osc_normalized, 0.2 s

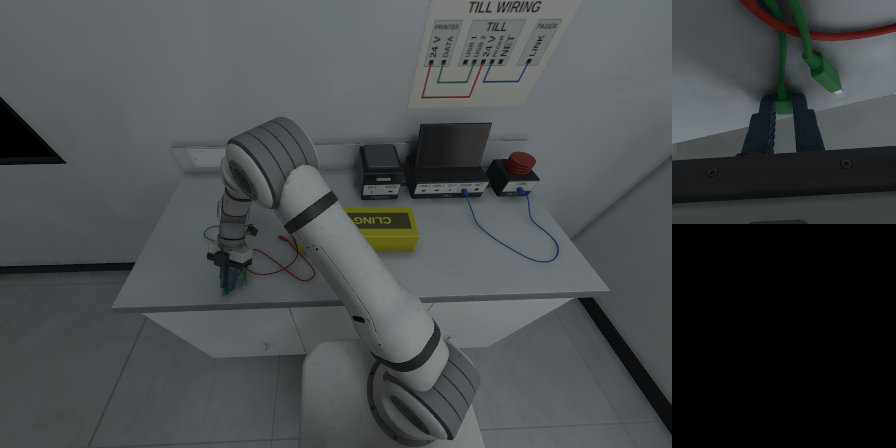R 335 449 806, -54 20 -82, -35 -94 0, 15. Base. Head -1 50. Camera 0 148 1467, 64 -2 -77, -3 -100 0

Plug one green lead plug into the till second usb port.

[0.001, 0.000, 0.068, 0.000, 0.000, 0.000, 0.86, 0.000, 0.000, 0.000, 0.000, 0.000]
